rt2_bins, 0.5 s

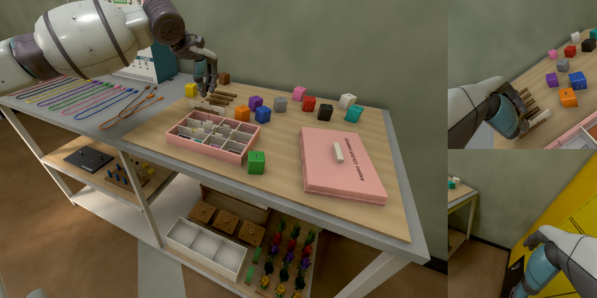R 635 -538 248, 0 0 -100, 100 0 0, 119, tips 21 -14 152, 30 130 154, 6 130 155. L 721 530 97, 6 1 -100, -98 -17 -6, 15, tips 21 -40 153, 30 -76 155, 5 -76 154. Base. Head 40 39. Camera 246 55 379, 59 50 -63, 64 -77 0

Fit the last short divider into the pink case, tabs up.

0 128 128 128 128 128 128 0 128 128 128 128 128 128 128 128 128 131 132 118 128 128 137 221 128 128 128 128 128 128 128 128 128 128 128 128 128 128
